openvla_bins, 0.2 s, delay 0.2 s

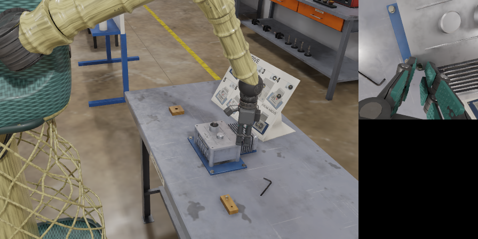R 245 76 1398, -3 86 52, 20 -50 84, 19. Base. Camera 1757, 3 -86 -52

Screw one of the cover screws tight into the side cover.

126 129 126 125 169 152 0 128 128 128
